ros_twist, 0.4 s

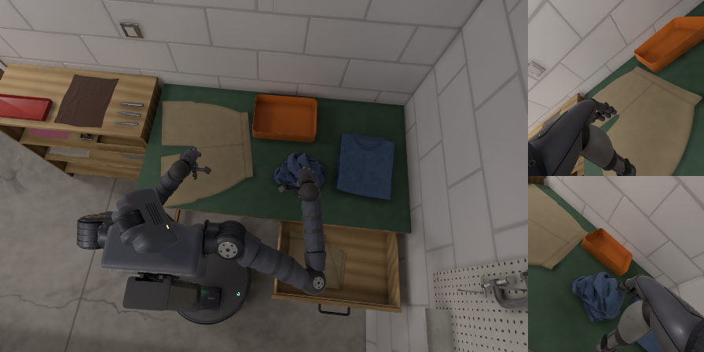R 374 -478 1056, 0 0 -100, 100 1 0, 94, tips 15 -8 124, 21 100 125, 4 102 125, -12 102 122, -28 101 104. L 437 -13 1035, 0 0 -100, -100 -1 0, 94, tips 15 8 124, 21 -100 125, 4 -102 125, -12 -102 122, -28 -101 104. Base. Camera -107 -346 2361, 36 2 -93, 6 -100 0

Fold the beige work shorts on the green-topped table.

right_twist: {linear: {x: 0.067, y: 0.122, z: -0.085}, angular: {x: 0.00, y: 0.01, z: 0.07}}
right_gripper: {position: 0.058}
right_thumb: {thumb_x: 0.000, thumb_y: 0.028, thumb_z: 0.001}
right_index: {index_x: 0.000, index_y: -0.031, index_z: 0.001}
right_middle: {middle_x: 0.000, middle_y: -0.031, middle_z: 0.000}
right_ring: {ring_x: 0.000, ring_y: -0.030, ring_z: 0.000}
right_little: {little_x: 0.003, little_y: -0.023, little_z: 0.004}
left_twist: {linear: {x: -0.047, y: 0.089, z: -0.076}, angular: {x: 0.00, y: 0.00, z: 0.07}}
left_gripper: {position: 0.057}
left_thumb: {thumb_x: 0.000, thumb_y: -0.032, thumb_z: 0.001}
left_index: {index_x: 0.000, index_y: 0.031, index_z: 0.001}
left_middle: {middle_x: 0.000, middle_y: 0.031, middle_z: 0.000}
left_ring: {ring_x: 0.000, ring_y: 0.032, ring_z: 0.000}
left_little: {little_x: 0.003, little_y: 0.023, little_z: 0.004}
cmd_vel: {linear: {x: 0.000, y: 0.000}, angular: {z: 0.000}}
